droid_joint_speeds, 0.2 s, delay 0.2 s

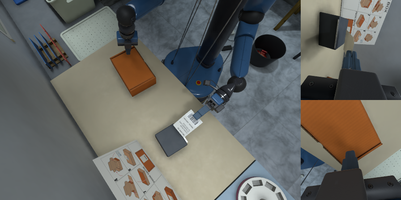R joints -19 24 81 -6 -99 -44, 576 -68 914, 12 -7 -99, 87 -47 14, 0. L joints 40 -10 92 78 -38 5, 512 408 909, 97 4 -24, 24 1 97, 0. Torso joints 744. Base. Camera 747 444 1617, -15 -30 -94, -82 57 -5

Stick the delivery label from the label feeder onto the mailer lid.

[0.01, 0.00, 0.00, 0.00, 0.00, -0.01, 1.00, -0.01, 0.00, 0.00, -0.01, 0.01, 0.00, 1.00, 0.000, 0.021, -0.278, 0.38]
